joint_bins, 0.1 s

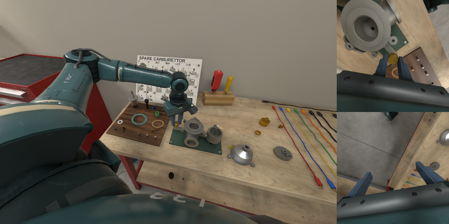R joints 125 71 -103 117 -71 103 -104, 362 -318 1101, -1 0 -100, 50 87 0, 110. L joints 95 57 -107 107 89 -77 113, 441 272 906, 0 0 -100, -89 45 0, 25. Torso joints 397. Base. Head 38 42. Camera 96 52 1332, 59 46 -66, 61 -79 0

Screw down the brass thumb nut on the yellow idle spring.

128 128 128 128 128 128 128 255 127 128 129 128 128 127 86 0 128 128 128 128 128 128
